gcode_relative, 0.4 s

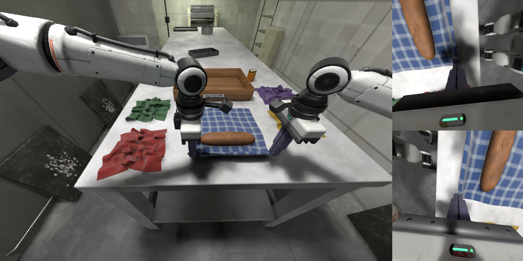R 419 -270 60, -1 0 -100, 100 2 -1, 2. L 417 12 60, 0 0 -100, -100 -1 0, 1. Base. Head 0 45. Camera 151 0 429, 71 0 -71, 0 -100 0

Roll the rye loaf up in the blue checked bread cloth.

T1 G91 G1 X23.7 Y0.4 Z20.2 A0.0 B0.0 C0.0 S1.0
T2 G91 G1 X23.5 Y0.5 Z20.5 A0.0 B0.0 C0.0 S0.0
